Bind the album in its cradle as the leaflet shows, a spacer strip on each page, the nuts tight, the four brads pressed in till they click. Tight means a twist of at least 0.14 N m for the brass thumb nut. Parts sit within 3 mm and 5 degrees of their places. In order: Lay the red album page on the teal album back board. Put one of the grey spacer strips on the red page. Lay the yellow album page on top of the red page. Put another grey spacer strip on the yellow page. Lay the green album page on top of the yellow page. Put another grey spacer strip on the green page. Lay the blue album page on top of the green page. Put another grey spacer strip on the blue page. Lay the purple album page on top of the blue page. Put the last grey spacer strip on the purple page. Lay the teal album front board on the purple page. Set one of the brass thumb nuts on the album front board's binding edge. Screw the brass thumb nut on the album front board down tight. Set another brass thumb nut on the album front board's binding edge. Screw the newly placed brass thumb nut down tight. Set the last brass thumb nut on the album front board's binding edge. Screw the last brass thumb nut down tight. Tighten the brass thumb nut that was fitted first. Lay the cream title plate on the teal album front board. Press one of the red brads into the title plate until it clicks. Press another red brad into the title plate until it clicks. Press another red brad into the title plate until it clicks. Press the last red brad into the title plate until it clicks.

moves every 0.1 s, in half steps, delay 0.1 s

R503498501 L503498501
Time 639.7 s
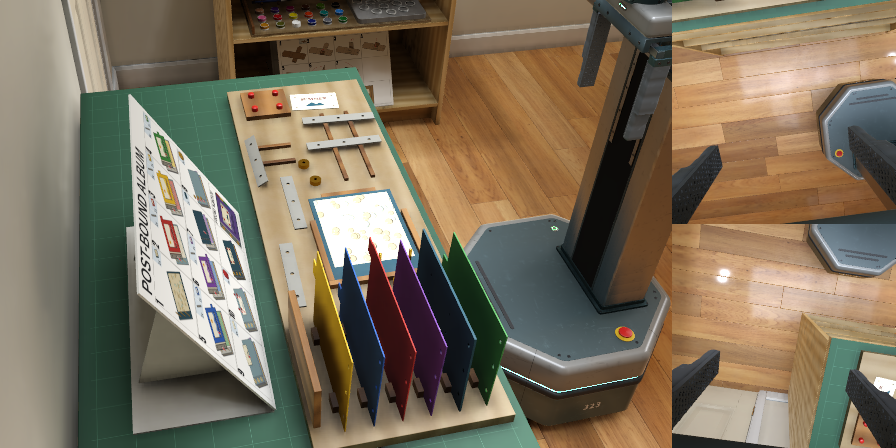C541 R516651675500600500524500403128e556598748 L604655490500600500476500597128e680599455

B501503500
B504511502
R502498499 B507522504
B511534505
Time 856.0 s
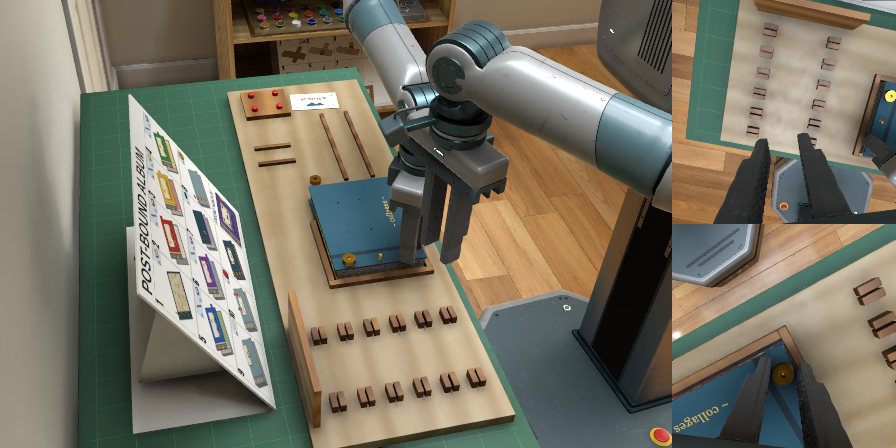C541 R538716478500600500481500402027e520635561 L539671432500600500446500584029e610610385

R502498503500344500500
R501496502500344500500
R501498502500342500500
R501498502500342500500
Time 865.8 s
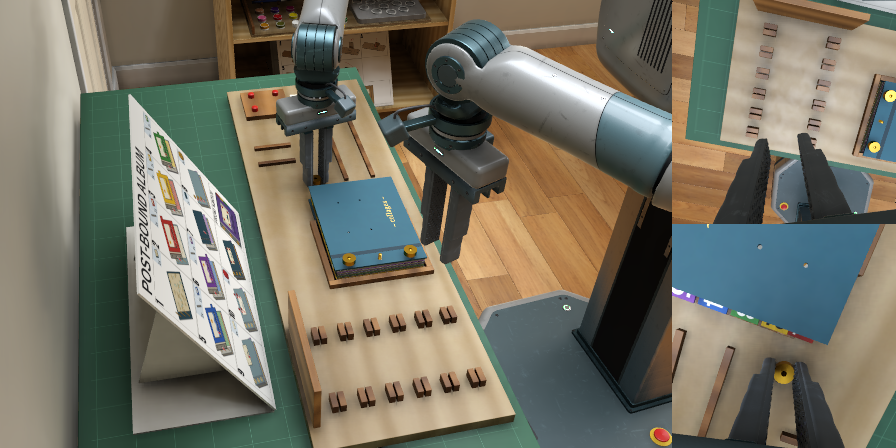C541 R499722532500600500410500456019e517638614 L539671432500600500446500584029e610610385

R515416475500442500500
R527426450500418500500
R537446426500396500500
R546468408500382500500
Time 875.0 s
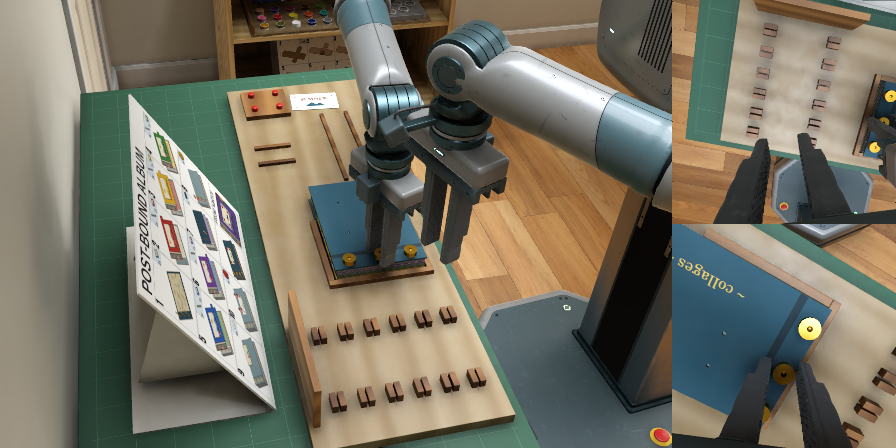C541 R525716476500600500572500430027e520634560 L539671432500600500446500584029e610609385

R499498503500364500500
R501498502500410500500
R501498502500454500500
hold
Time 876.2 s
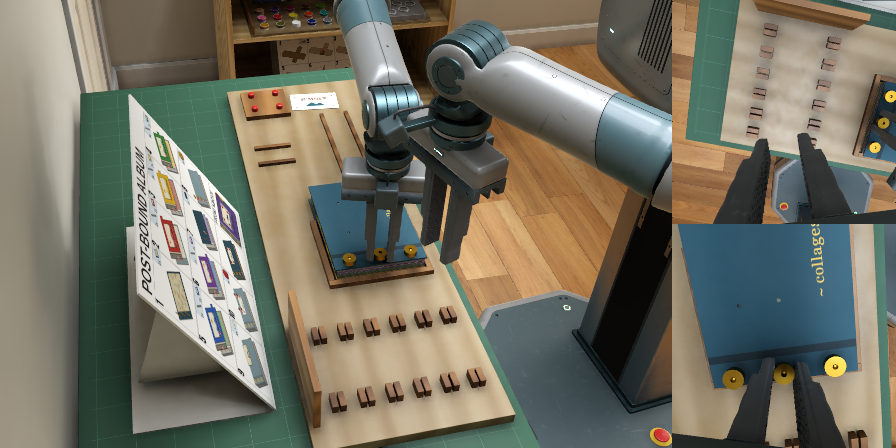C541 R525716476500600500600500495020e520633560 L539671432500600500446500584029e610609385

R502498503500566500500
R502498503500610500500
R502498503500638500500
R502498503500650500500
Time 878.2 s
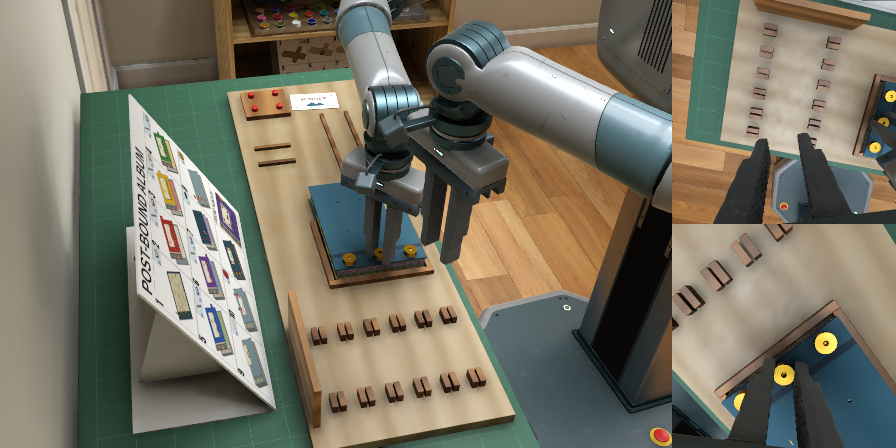C541 R525716476500600500430500571019e522645561 L539671432500600500446500584029e610610385

R502498503500658500500
R502498503500658500500
R502498503500656500500
R502498503500656500500
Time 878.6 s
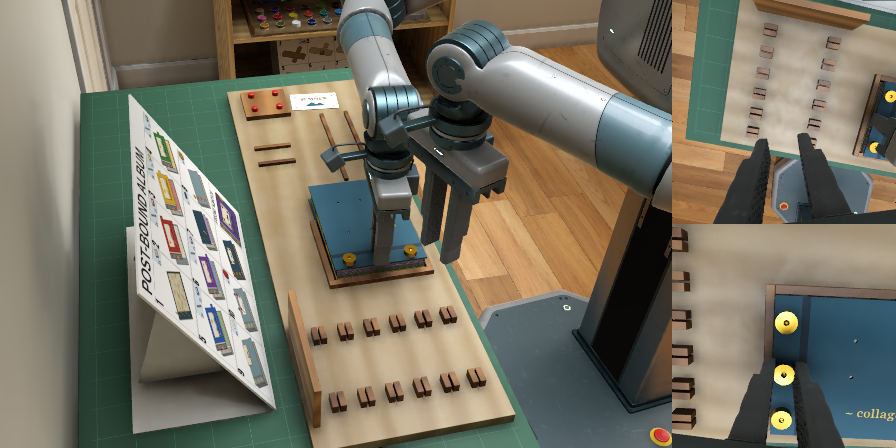C541 R525716476500600500509500600019e523649561 L539671432500600500446500584029e610610385

R501498502500656500500
R501498502500656500500
R501498502500646500500
R501498502500604500500
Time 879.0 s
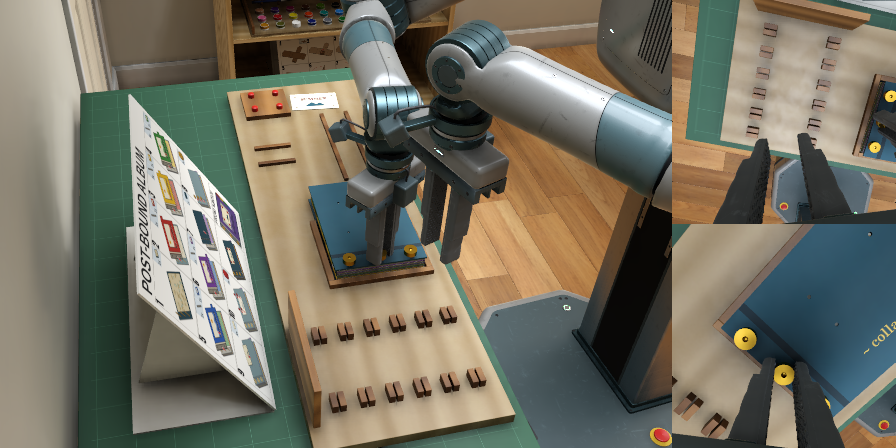C541 R525716476500600500580500560019e524653561 L539671432500600500446500584029e610610385

R503498501500560500510
R503498501500524500508
hold
R502498503
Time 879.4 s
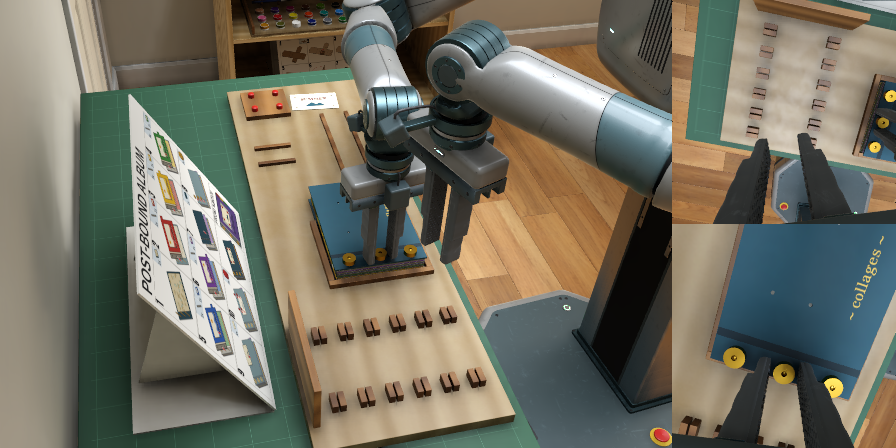C541 R525716476500600500593500537027e525655561 L539671432500600500446500584029e610610385

R502498503500490500500
R501498504500448500500
R501496504500402500500
R501496502500368500500
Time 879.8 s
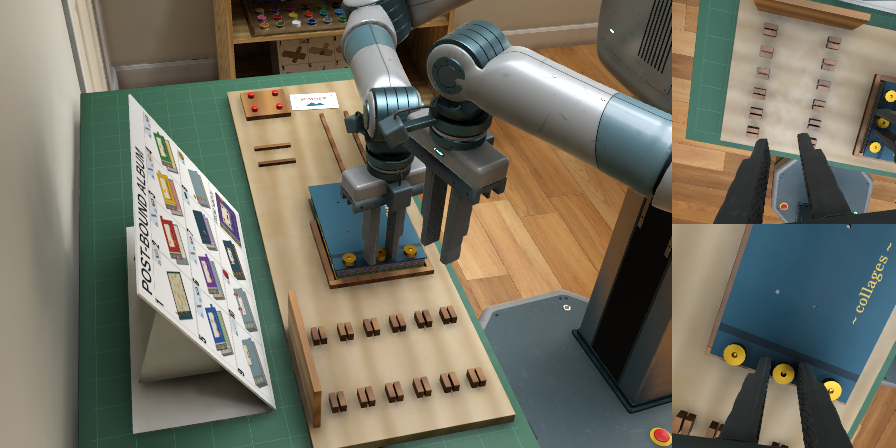C541 R525716476500600501582500557027e524653561 L539671432500600500446500584029e610610385

R501498502500352500500
R502498503500346500500
R501498502499344498500
R502498503499344498500
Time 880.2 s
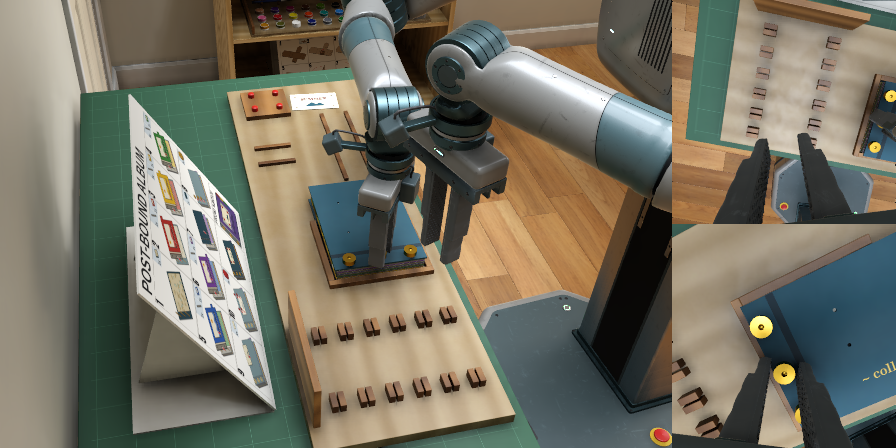C541 R526716476500600501515500599027e523649561 L539671432500600500446500584029e610610385

R501498502499344498500
R499498503500344500500
R501498502500344500500
R501496502498344501500
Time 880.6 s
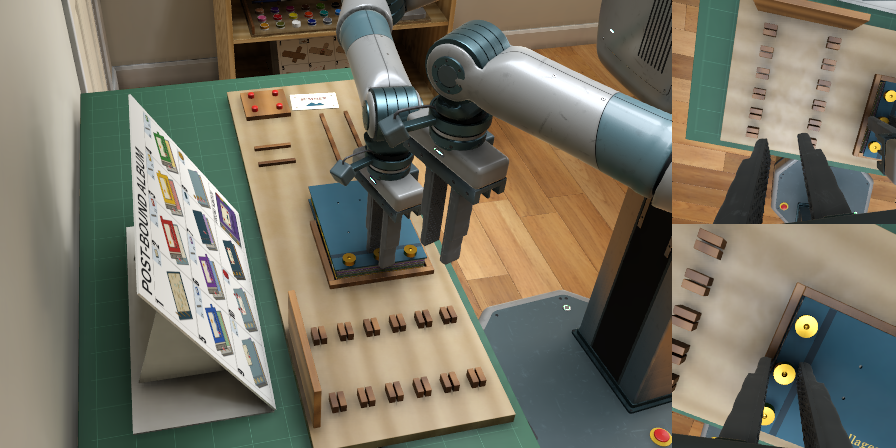C541 R525716476500600500435500576027e522644561 L539671432500600500446500584029e610610385

R502498503499344498500
R502496503499344498500
R501498504500344500500
R501498502500344500500
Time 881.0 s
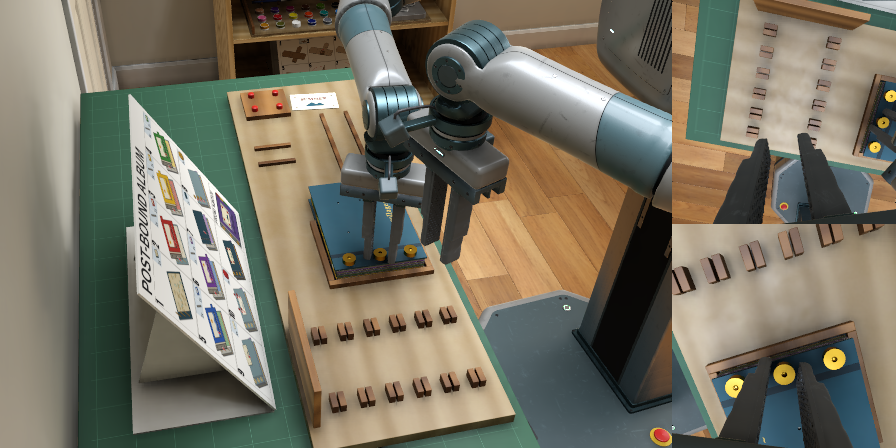C541 R525716476500600500400500501027e521641561 L539671432500600500446500584029e610610385

R501498502500344500500
R501498502500344500500
R502496503500344500500
R502498503500344500500
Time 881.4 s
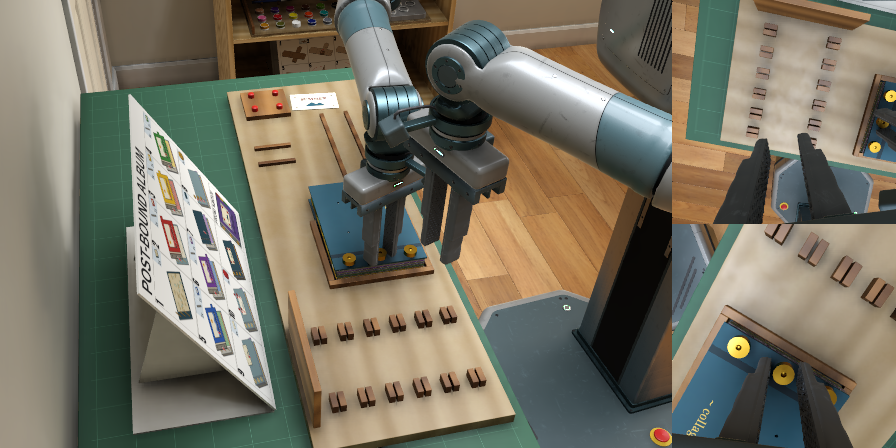C541 R525716476500600500434500425027e521638560 L539671432500600500446500584029e610610385

R502498503500344500500
R499498503500344500500
R501498502500342500500
R502498503500342500500
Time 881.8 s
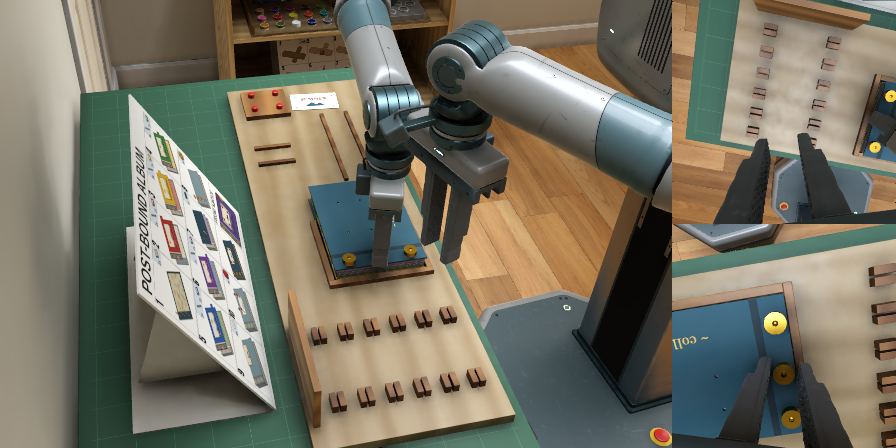C541 R525716476500600500513500401027e520636560 L539671432500600500446500584029e610610385

R502498503500344500500
R502498503500344500500
R501498502500344500500
R501498502500346500500
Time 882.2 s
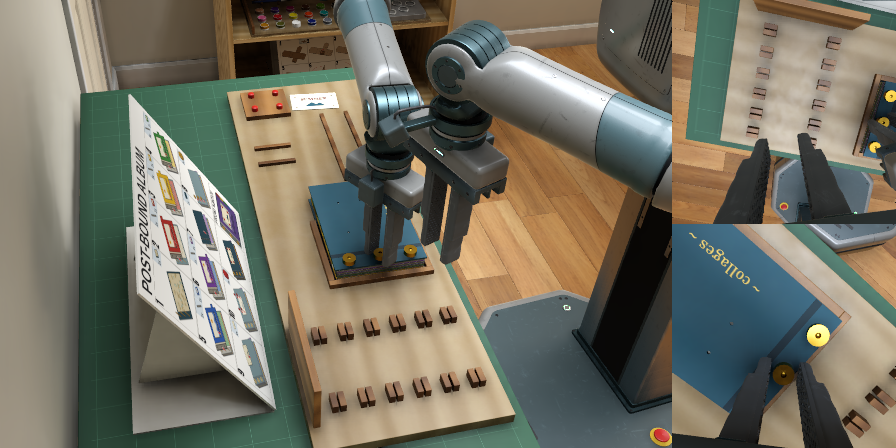C541 R525716476500600500584500445027e520634560 L539671432500600500446500584029e610610385

R501496502500382500500
R501496502500428500500
hold
hold
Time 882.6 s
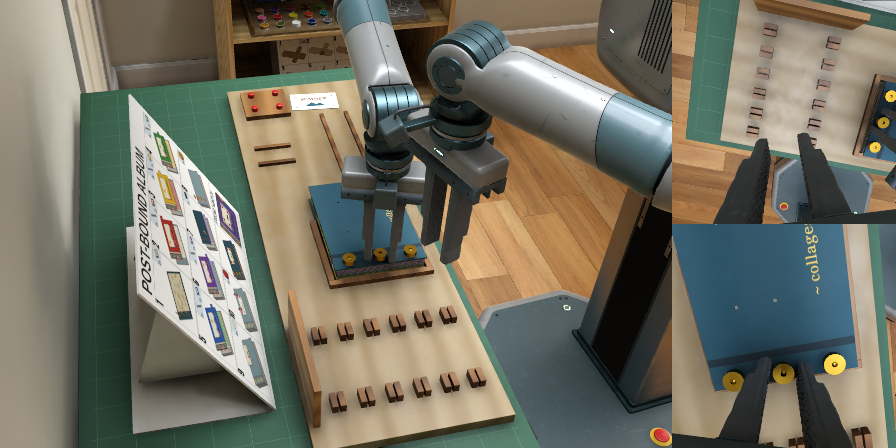C541 R525716476500600500600500494027e520633560 L539671432500600500446500584029e610610385

hold
hold
R502498503500500500493
hold
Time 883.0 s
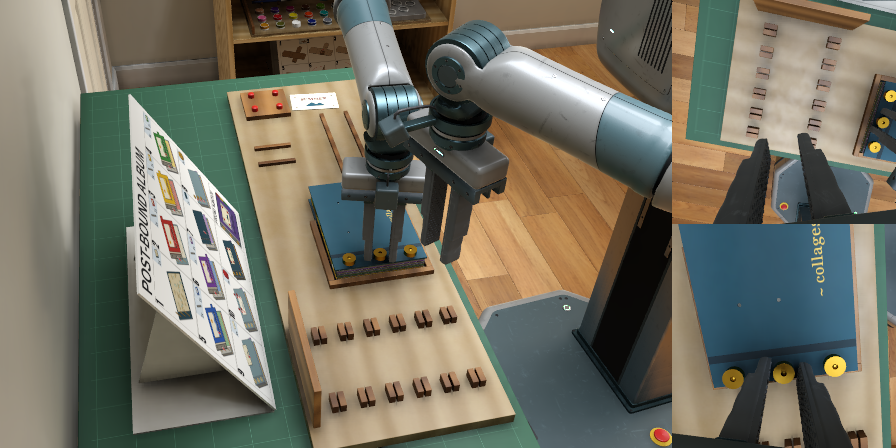C541 R525716476500600500600500495021e520633560 L539671432500600500446500584029e610610385

R502498503500500500493
hold
R502498503500504500493
R502498503500538500500
R502498503500586500500
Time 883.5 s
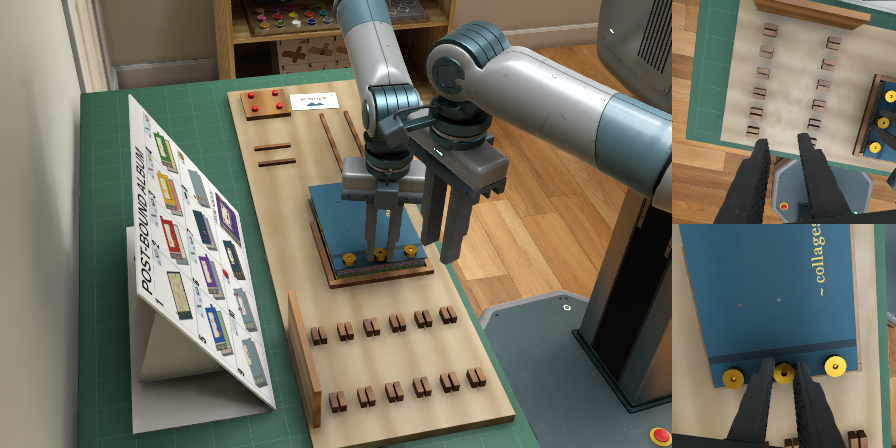C541 R525716476500600500600500494020e520633560 L539671432500600500446500584029e610610385

R502498503500624500500
R502498503500644500500
R502498503500652500500
R502498503500656500500
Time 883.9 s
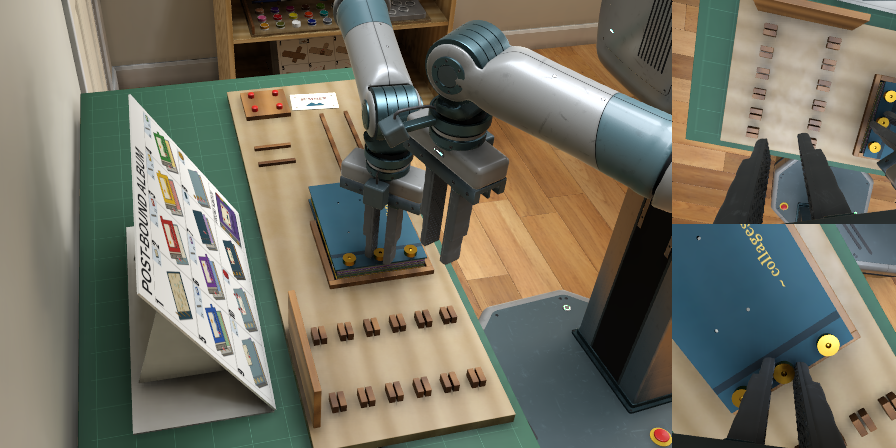C541 R525716476500600500576500435020e520634560 L539671432500600500446500584029e610610385

R502498503500656500500
R502498503500656500500
R502498503500656500500
R501498502500656500500
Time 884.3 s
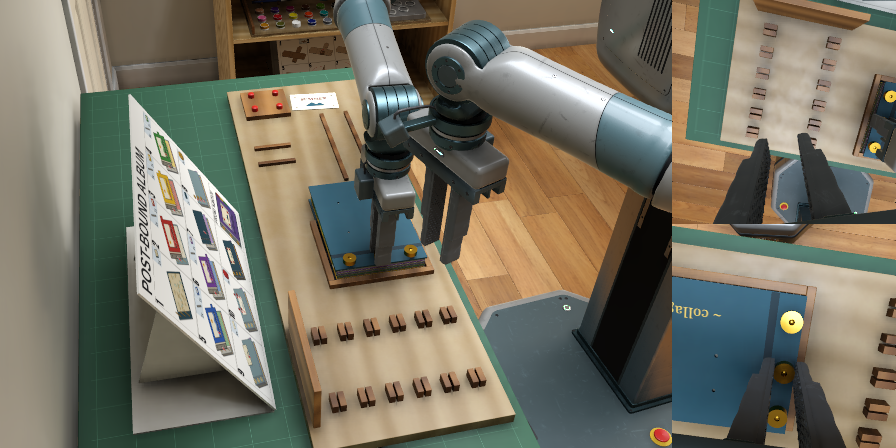C541 R525716476500600500501500400020e520636560 L539671432500600500446500584029e610610385

R501498502500656500500
R501498502500656500500
R501498502500658500500
R501498502500658500500
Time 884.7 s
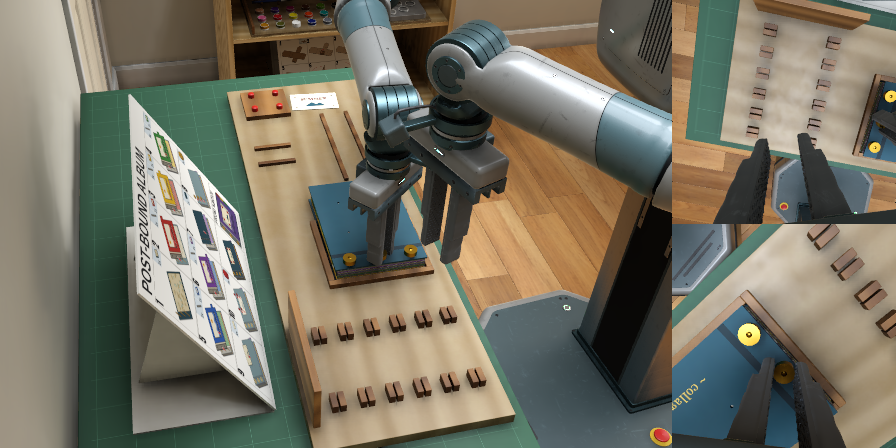C541 R525716476500600500425500434020e521639560 L539671432500600500446500584029e610610385

R501498502498658501500
R501498502498656501500
R501498502498656501500e506530501
R501498502498656501500
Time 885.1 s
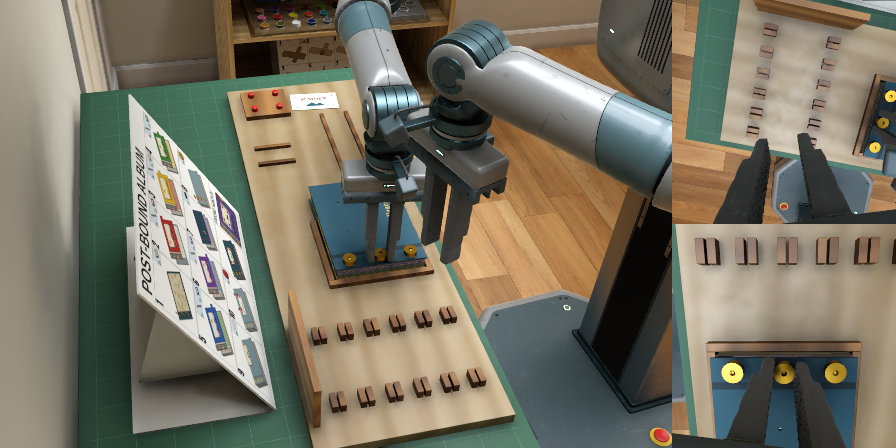C541 R525716476500600500401500513020e521642561 L539671432500600500446500584029e610610385

R501498502500656500500
R501498502500656500500
R501498502500656500500
R501498502500656500500
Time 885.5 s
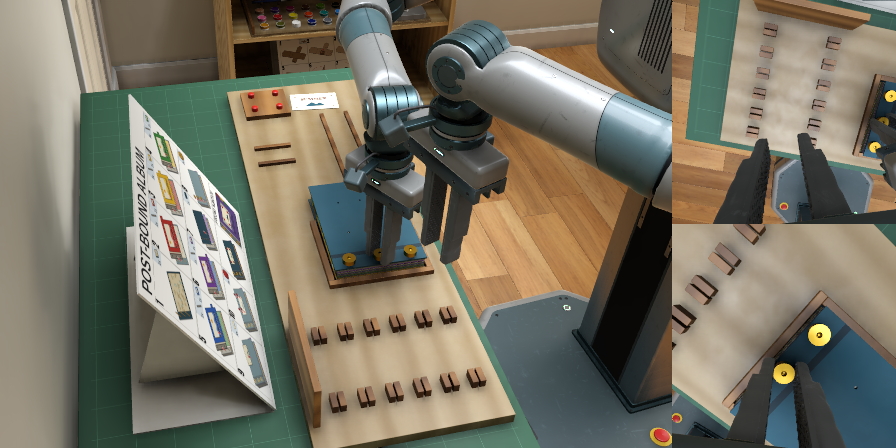C541 R525716476500600500445500584020e522646561 L539671432500600500446500584029e610610385

R501498502500656500500
R501498502500658500500
R501498502500658500500
R502498503501656502500
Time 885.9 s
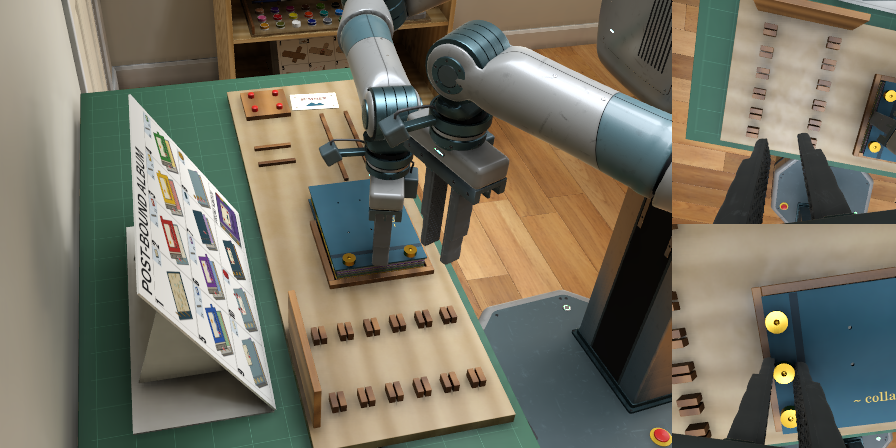C541 R525716476500600500527500596020e523650561 L539671432500600500446500584029e610610385

R502498503501656502500
R502498503500630500500
R502498503500586500500
R502498503500542500510
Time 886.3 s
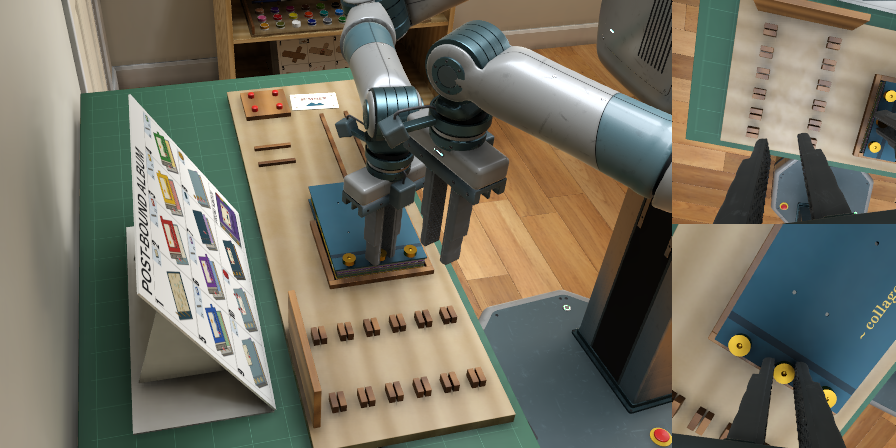C541 R525716476500600500588500548020e525654561 L539671432500600500446500584029e610610385

R502498503500516500507
hold
hold
R501498502500474500500
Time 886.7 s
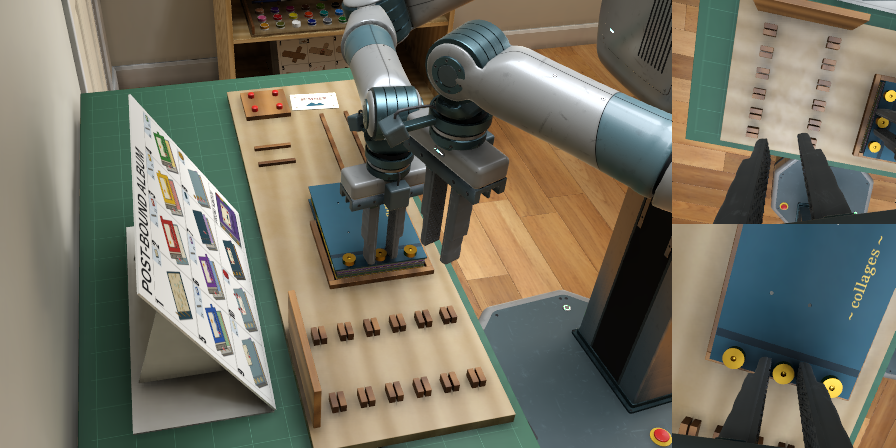C541 R525716476500600500593500537027e525655561 L539671432500600500446500584029e610610385

R501498502500428500500
R501498502500386500500
R501498502500360500500
R502498503500350500500
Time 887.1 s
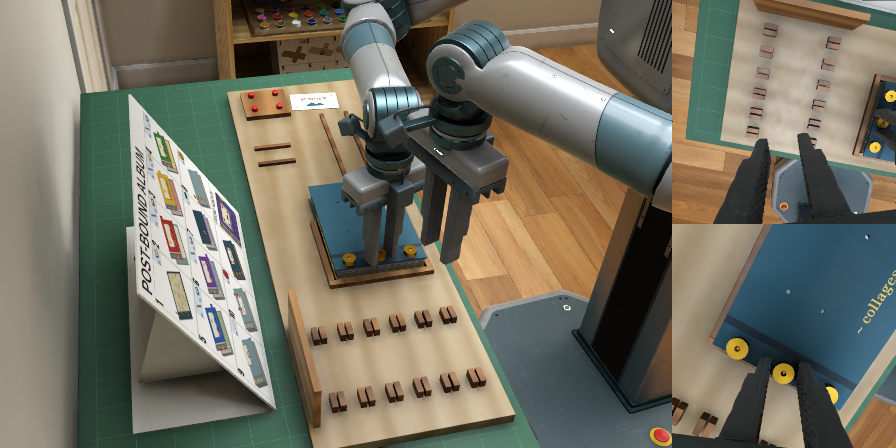C541 R525716476500600500572500570027e524652561 L539671432500600500446500584029e610610385

R501498504500346500500
R501498504499344498500
R501498502499344498500
R501496502499344498500
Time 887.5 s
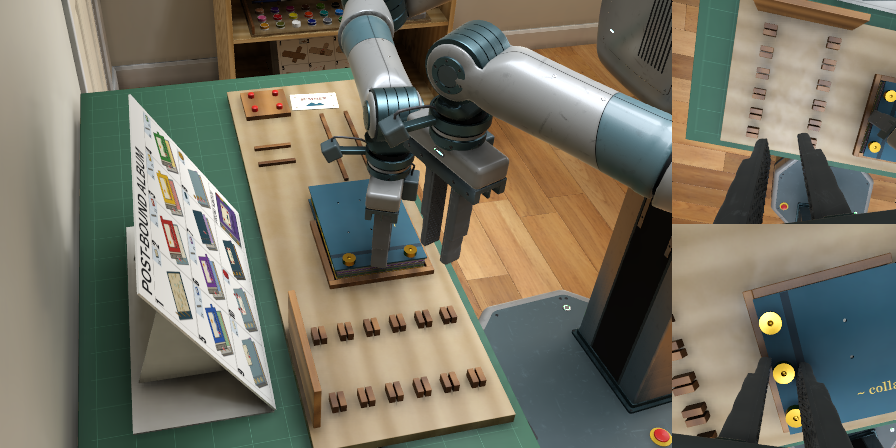C541 R525716476500600501496499600027e522647561 L539671432500600500446500584029e610610385

R501498502500344500500
R501498502498344501500
R502498503498344501500
R502498503499344498500
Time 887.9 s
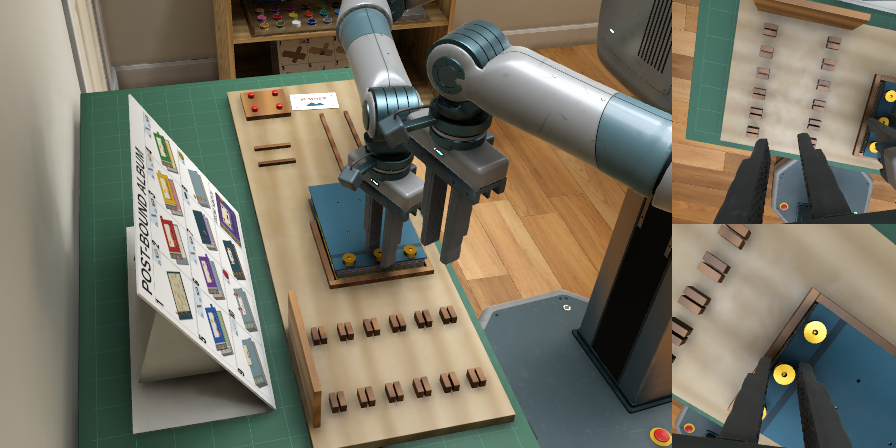C541 R525716476500600500422500562027e522643561 L539671432500600500446500584029e610610385

R501496504500344500500
R499498503500344500500
R501498502500344500500
R501498502500344500500
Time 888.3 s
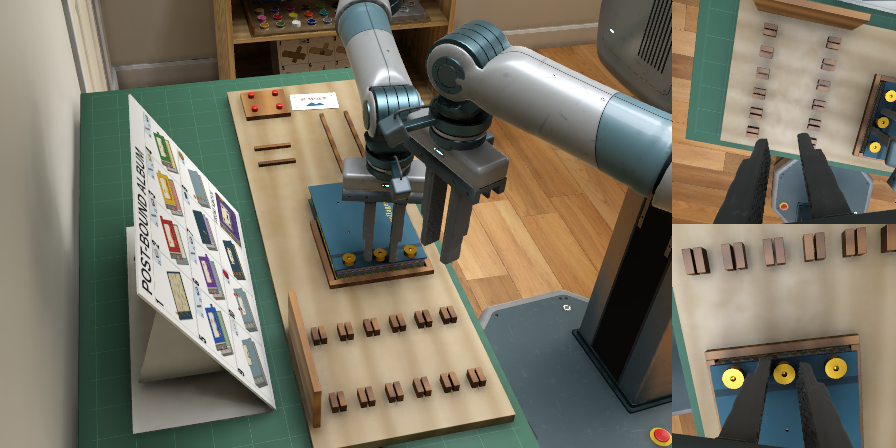C541 R525716476500600500402500482027e521640561 L539671432500600500446500584029e610610385

R501496502500344500500
R502498503500344500500
R502498503500342500500
R502498503500342500500
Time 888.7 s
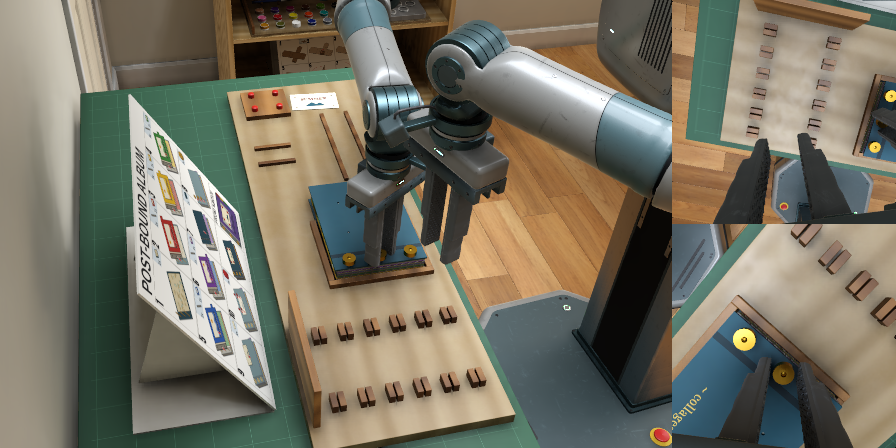C541 R525716476500600500449500414027e521637560 L539671432500600500446500584029e610610385

R501496502500344500500
R502498503500344500500
R502498503500344500500
R501498502500344500500
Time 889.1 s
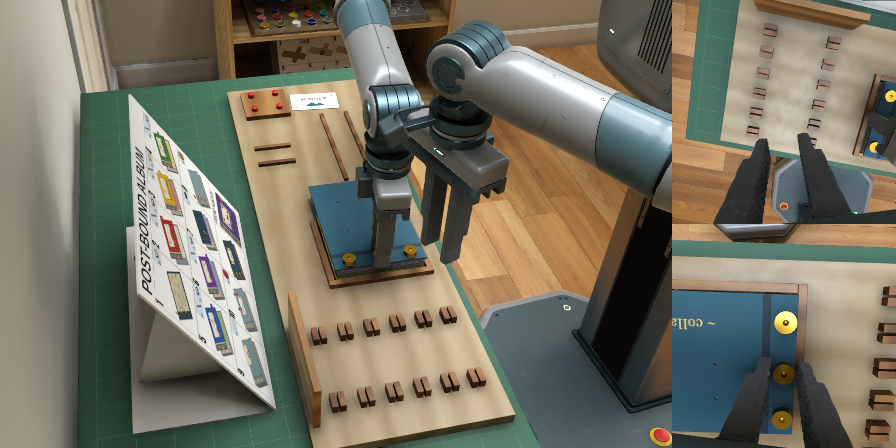C541 R525716476500600500532500405027e520635560 L539671432500600500446500584029e610610385

R501498502500344500500
R501498502500344500500
R502498503500358500500
R502498503501400502500
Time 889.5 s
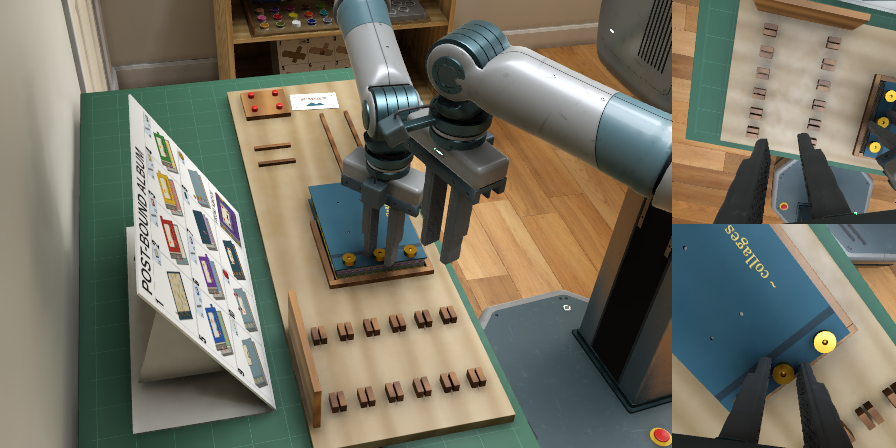C541 R525716476500600500592500462027e520634560 L539671432500600500446500584029e610610385

hold
R501498502500478500500
hold
hold
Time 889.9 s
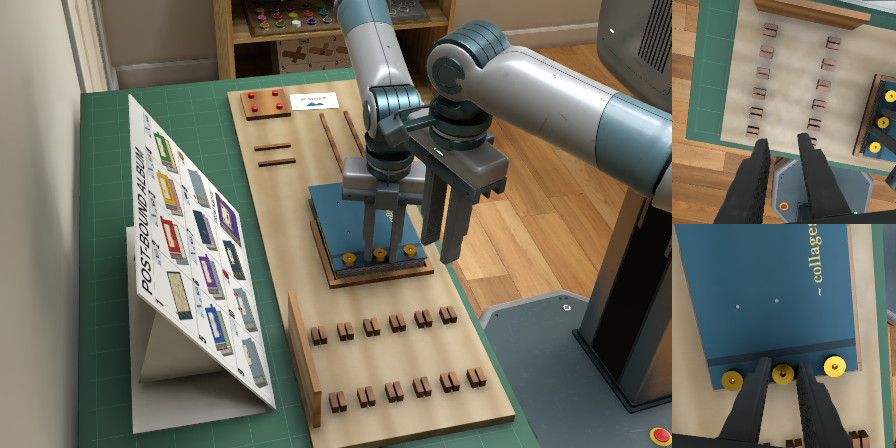C541 R525716476500600500600500494027e520633560 L539671432500600500446500584029e610610385

hold
hold
R502498503500500500493
hold
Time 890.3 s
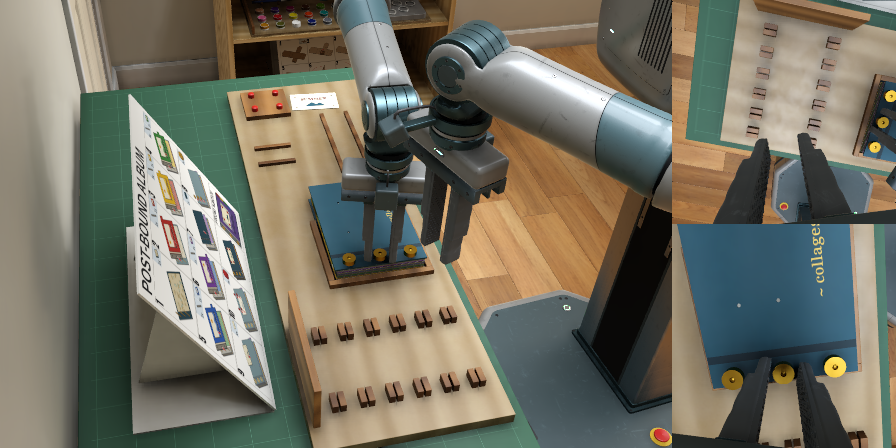C541 R525716476500600500600500495020e520633560 L539671432500600500446500584029e610610385

R502498503500500500493
hold
R502498503500514500493
R502498503500556500500
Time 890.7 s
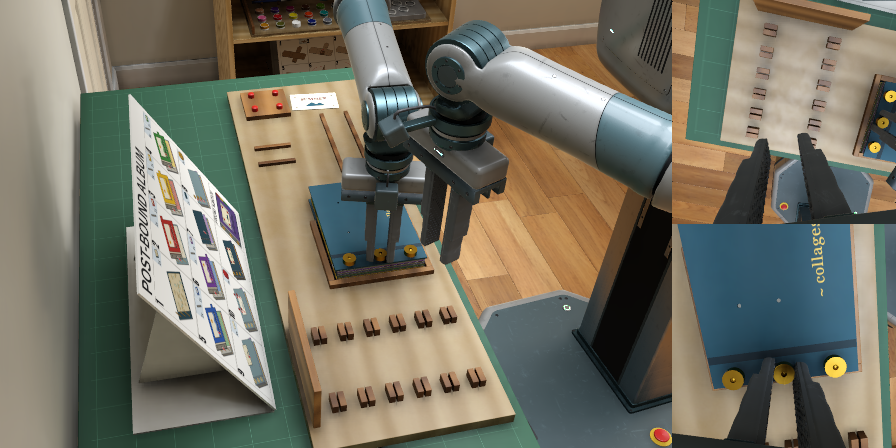C541 R525716476500600500600500493019e520633560 L539671432500600500446500584029e610610385

R502498503500602500500
R502498503500634500500
R502498503500648500500
R502498503500654500500
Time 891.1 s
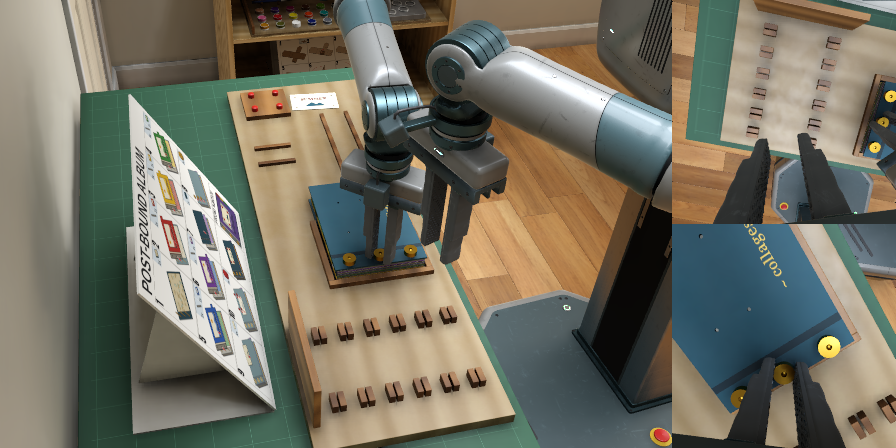C541 R525716476500600500577500437019e520634560 L539671432500600500446500584029e610610385

R502498503500656500500
R501498502500656500500
R501498502500656500500
R501498502500656500500
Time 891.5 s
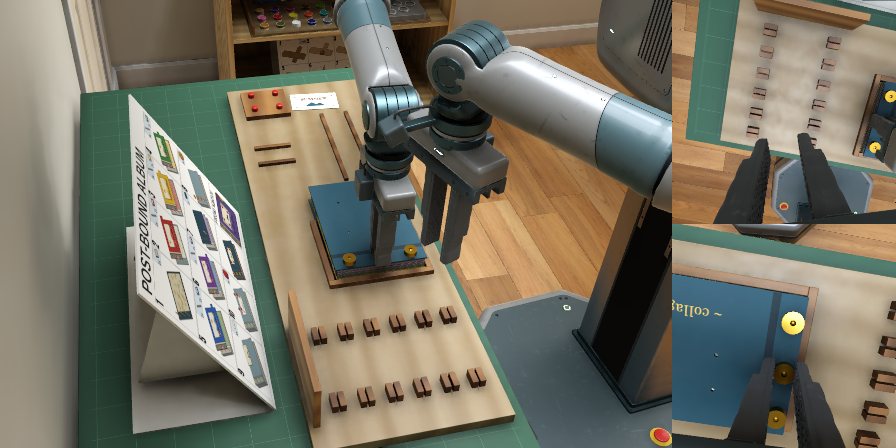C541 R525716476500600500503500400019e521636560 L539671432500600500446500584029e610610385

R501498502500658500500
R501498502500658500500
R501498502500656500500
R501498502500656500500
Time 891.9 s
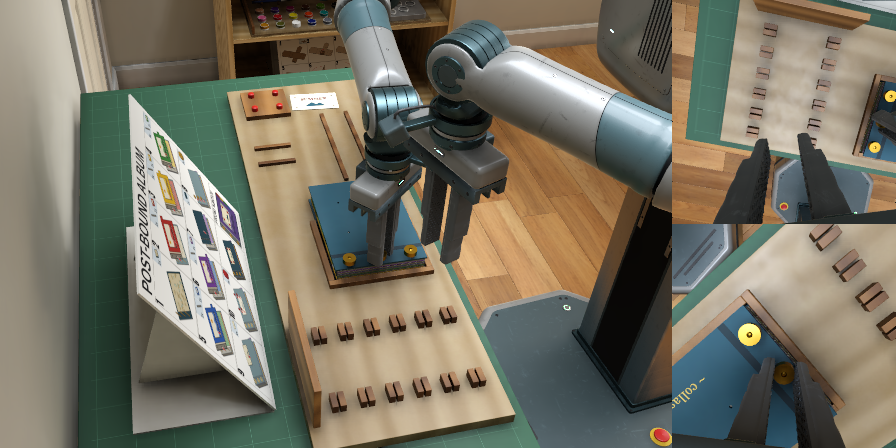C541 R525716476500600500426500432019e521638560 L539671432500600500446500584029e610610385

R501498502498656501500
R502498503498656501500
R502498503498656501500
R502498503500656500500
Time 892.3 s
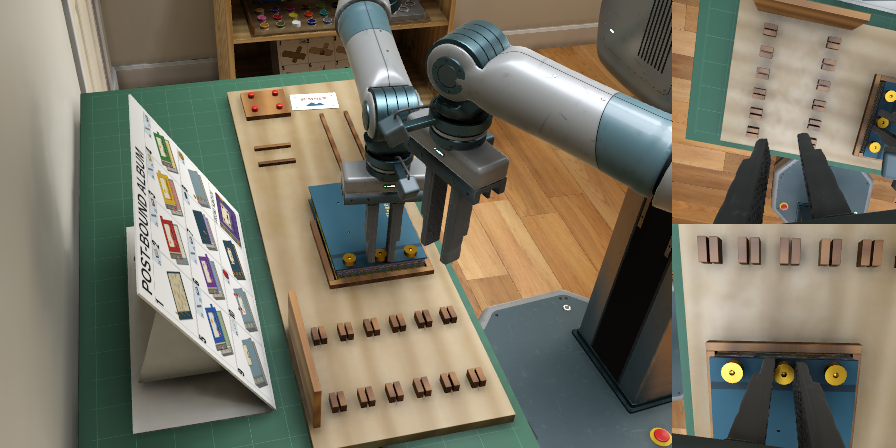C541 R525716476500600500401500511019e521641561 L539671432500600500446500584029e610610385

R502498503500658500500
R502498503500658500500
R501498502500656500500
R501498502500656500500
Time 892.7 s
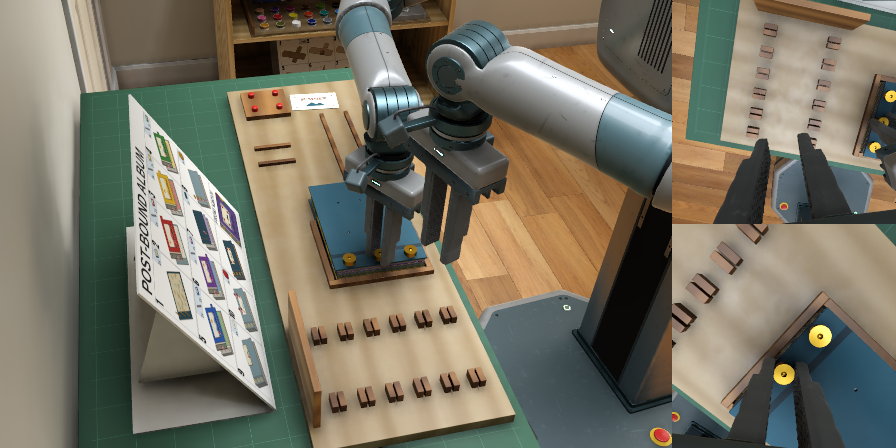C541 R525716476500600500443500582019e522644561 L539671432500600500446500584029e610610385

R501498502500656500500e509534496
R501498502500656500500
R502498503500656500500
R502498503500656500500
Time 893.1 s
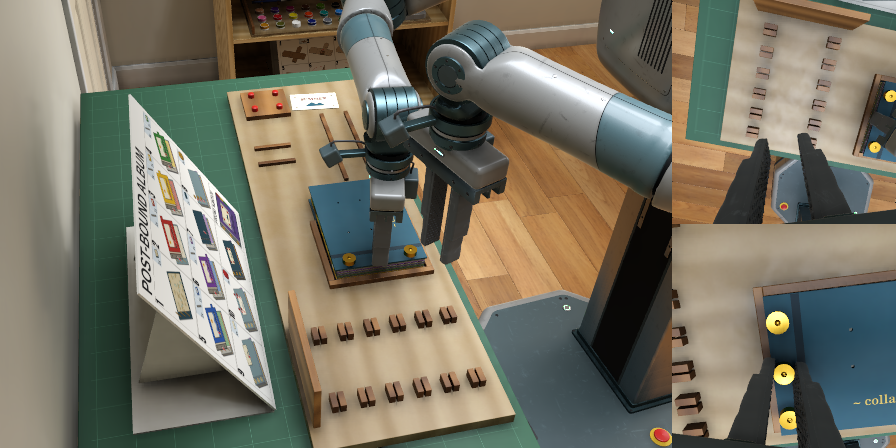C541 R525716476500600500525500597019e523649561 L539671432500600500446500584029e610610385

R502498503500658500500
R502498503500652500500
R502498503500614500500
R502498503500568500510
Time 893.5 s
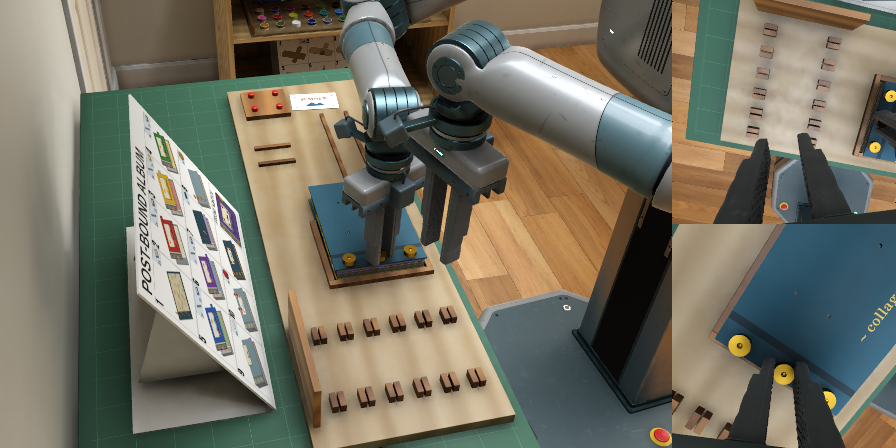C541 R525716476500600500587500549019e524654561 L539671432500600500446500584029e610610385

R502498503500530500508
hold
R501498502500502500500
R501498502500494500500
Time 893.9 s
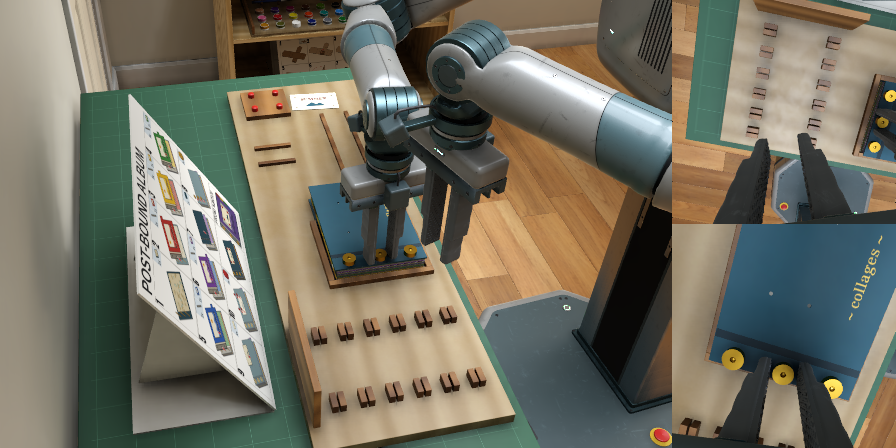C541 R525716476500600500593500537027e525655561 L539671432500600500446500584029e610610385

R501498502500456500500
R501496502500410500500
R501496502500372500500
R502498503500354500500
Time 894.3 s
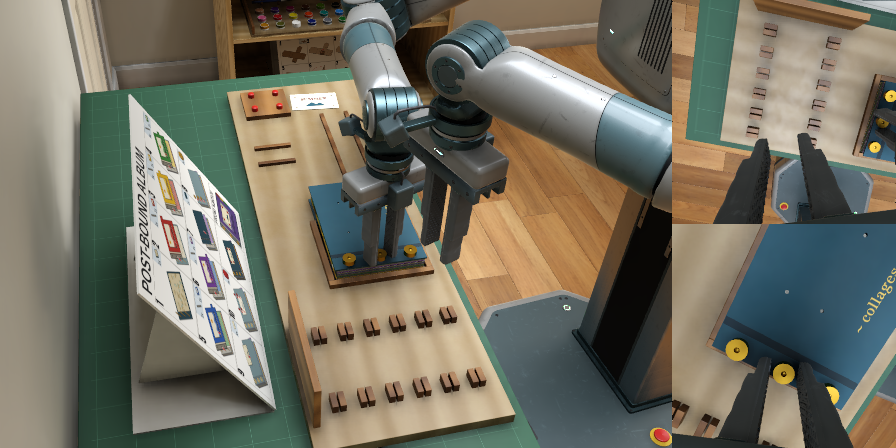C541 R525716476500600500573500568027e524652561 L539671432500600500446500584029e610610385

R502498503500348500500
R501498502500346500500
R501498502500344500500
R499498503499344498500
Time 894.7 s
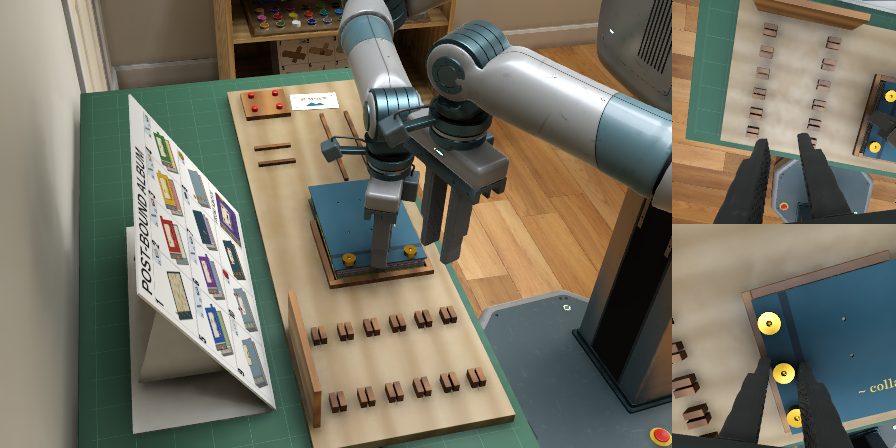C541 R525716476500600501498499600027e523647561 L539671432500600500446500584029e610610385

R502498503499344498500
R501498504499344498500
R502496503498344501500
R502498503500344500500
